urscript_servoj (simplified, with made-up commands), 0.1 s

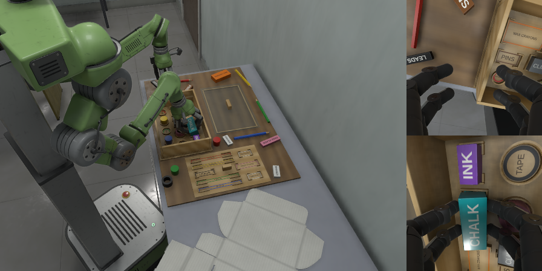R joints -14 -49 71 88 127 120 1, 407 -166 49, 26 -14 -96, -82 49 -29, 31, tips 18 -25 146, 18 22 147, -18 23 147, -18 -24 146. L joints -20 -23 93 44 116 152 -151, 455 59 135, 0 0 -100, -31 -95 0, 55, tips 19 35 147, 18 -35 146, -18 -35 147, -18 35 146. Torso joints 685. Base. Camera -163 -830 964, 46 48 -74, 72 -69 0
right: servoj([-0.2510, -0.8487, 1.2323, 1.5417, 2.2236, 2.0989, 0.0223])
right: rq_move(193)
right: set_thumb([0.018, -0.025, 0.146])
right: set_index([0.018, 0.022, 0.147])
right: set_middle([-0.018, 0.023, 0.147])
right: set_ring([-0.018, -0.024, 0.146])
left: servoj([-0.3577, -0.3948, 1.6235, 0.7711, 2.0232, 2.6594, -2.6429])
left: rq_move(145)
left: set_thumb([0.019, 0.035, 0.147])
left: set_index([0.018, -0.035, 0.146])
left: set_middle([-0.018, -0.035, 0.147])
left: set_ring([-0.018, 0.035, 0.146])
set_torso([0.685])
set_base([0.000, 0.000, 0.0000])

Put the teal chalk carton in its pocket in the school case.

right: rq_move(189)
right: set_thumb([0.018, -0.026, 0.146])
right: set_index([0.018, 0.023, 0.147])
right: set_middle([-0.018, 0.024, 0.147])
right: set_ring([-0.018, -0.025, 0.146])
left: rq_move(142)
left: set_thumb([0.019, 0.036, 0.147])
left: set_index([0.018, -0.036, 0.147])
left: set_middle([-0.018, -0.036, 0.147])
left: set_ring([-0.018, 0.036, 0.146])
set_base([0.000, 0.000, -0.0001])
